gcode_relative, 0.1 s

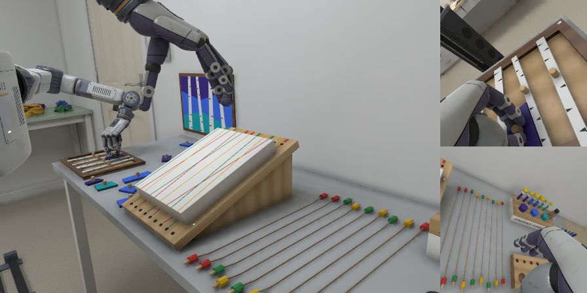R 489 -388 331, 0 0 -100, 100 0 0, 96, tips 15 -12 123, 21 106 124, 4 106 125, -13 107 122, -28 104 102. L 304 486 29, 2 -3 -100, 83 56 0, 7, tips 15 -36 124, 24 -56 125, 6 -59 126, -10 -40 64, -21 -39 58. Base. Camera 423 -898 397, 21 94 -27, 97 -24 -5

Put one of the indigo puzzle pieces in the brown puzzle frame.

T2 G91 G1 X1.0 Y-0.3 Z9.7 A0.0 B0.0 C0.0 S27.2
T2 M100 (thumb) 0.0 3.1 0.0
T2 M100 (index) 0.0 -3.9 -0.1
T2 M100 (middle) 0.0 -2.4 0.0
